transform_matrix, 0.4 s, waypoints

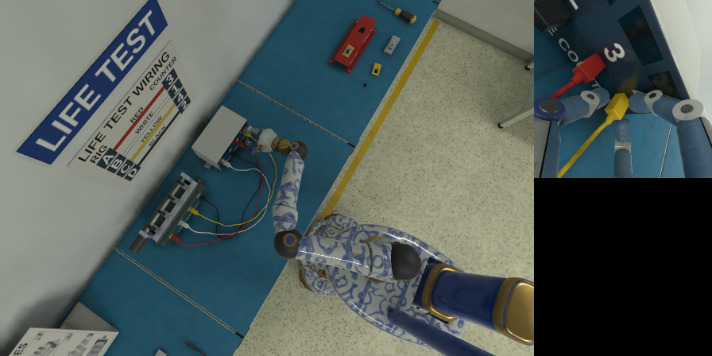R 709 -214 51, 86 -8 -50, 17 -89 43, 26, tips 0 -24 147, 13 8 143, -20 11 146. Base. Camera 439 149 1139, 11 -21 -97, -89 -46 0
matrix: 0.475 0.169 0.863 0.709 0.453 -0.888 -0.076 -0.214 0.754 0.427 -0.499 0.051; gripper: 0.026; thumb: 0.000 -0.024 0.147; index: 0.013 0.008 0.143; middle: -0.020 0.011 0.146
base: 0.000 0.000 0.000

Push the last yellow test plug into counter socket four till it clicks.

matrix: 0.457 0.167 0.874 0.669 0.457 -0.886 -0.070 -0.186 0.763 0.432 -0.481 0.083; gripper: 0.035; thumb: 0.000 -0.026 0.147; index: 0.022 0.013 0.146; middle: -0.023 0.013 0.146
